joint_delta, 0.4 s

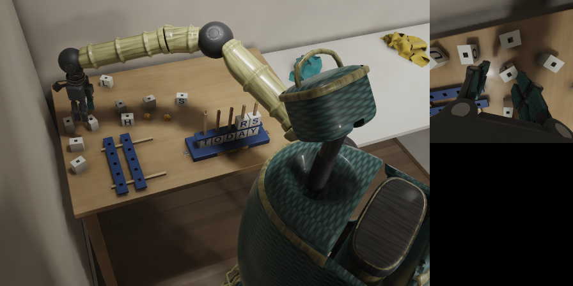R joints 110 10 57 63 -58 -75 12, 932 9 109, 1 0 -100, 51 -86 0, 56. Torso joints 588. Base. Camera -58 623 1178, 36 -56 -75, -80 -60 6

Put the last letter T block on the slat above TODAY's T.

R512501451505535529807500 B500500500
